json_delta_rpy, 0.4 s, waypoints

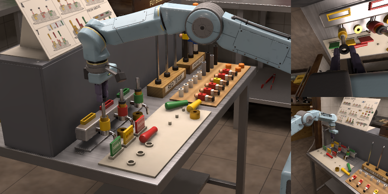R 753 122 172, 0 -1 -100, -1 -100 1, 23. Base. Camera 8 1260 741, 42 -82 -39, -89 -44 -4

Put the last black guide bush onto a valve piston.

{"arm": {"position": {"x": 0.0, "y": -0.2, "z": -11.4}, "grip": 0.24}, "base": {"forward": 0.0, "left": -0.2, "turn_left": 0.0}}
